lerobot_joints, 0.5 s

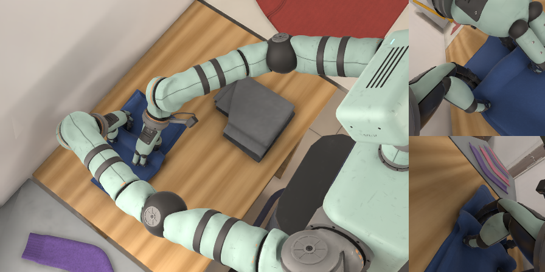R joints 76 8 -58 56 97 -66 -17, 527 139 15, 0 0 -100, 7 100 0, 36, tips 13 15 104, 17 63 105, 3 64 105. L joints 74 26 -42 33 121 -93 -56, 627 128 15, 0 0 -100, 7 100 0, 36, tips 13 -14 104, 18 -63 105, 3 -64 105. Torso joints 200. Base. Camera 187 426 1177, 20 -32 -92, -84 -54 1
{"right_j1.pos": 75.6, "right_j2.pos": 8.4, "right_j3.pos": -58.3, "right_j4.pos": 56.1, "right_j5.pos": 97.0, "right_j6.pos": -65.9, "right_j7.pos": -17.2, "right_grip.pos": 44, "right_thumb_x.pos": 12.6, "right_thumb_y.pos": 15.0, "right_thumb_z.pos": 104.5, "right_index_x.pos": 17.4, "right_index_y.pos": 62.7, "right_index_z.pos": 105.4, "right_middle_x.pos": 3.3, "right_middle_y.pos": 63.8, "right_middle_z.pos": 105.0, "left_j1.pos": 73.8, "left_j2.pos": 25.6, "left_j3.pos": -41.7, "left_j4.pos": 33.4, "left_j5.pos": 121.5, "left_j6.pos": -93.3, "left_j7.pos": -56.2, "left_grip.pos": 45, "left_thumb_x.pos": 12.5, "left_thumb_y.pos": -14.5, "left_thumb_z.pos": 104.3, "left_index_x.pos": 18.0, "left_index_y.pos": -63.0, "left_index_z.pos": 105.4, "left_middle_x.pos": 3.5, "left_middle_y.pos": -63.7, "left_middle_z.pos": 105.1, "t1.pos": 200.4, "forward.pos": 0.0, "left.pos": 0.0, "turn_left.pos": 0.0}

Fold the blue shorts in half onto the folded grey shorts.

{"right_j1.pos": 75.5, "right_j2.pos": 8.3, "right_j3.pos": -58.4, "right_j4.pos": 55.8, "right_j5.pos": 96.8, "right_j6.pos": -65.9, "right_j7.pos": -17.3, "right_grip.pos": 8, "right_thumb_x.pos": 14.5, "right_thumb_y.pos": 37.2, "right_thumb_z.pos": 99.4, "right_index_x.pos": 17.3, "right_index_y.pos": 49.1, "right_index_z.pos": 102.8, "right_middle_x.pos": 3.3, "right_middle_y.pos": 57.3, "right_middle_z.pos": 104.0, "left_j1.pos": 73.8, "left_j2.pos": 25.4, "left_j3.pos": -41.8, "left_j4.pos": 32.8, "left_j5.pos": 121.4, "left_j6.pos": -93.4, "left_j7.pos": -56.5, "left_grip.pos": 0, "left_thumb_x.pos": 14.8, "left_thumb_y.pos": -42.5, "left_thumb_z.pos": 96.7, "left_index_x.pos": 16.9, "left_index_y.pos": -45.4, "left_index_z.pos": 100.7, "left_middle_x.pos": 3.5, "left_middle_y.pos": -54.3, "left_middle_z.pos": 103.0, "t1.pos": 199.9, "forward.pos": 0.1, "left.pos": -0.2, "turn_left.pos": 0.0}
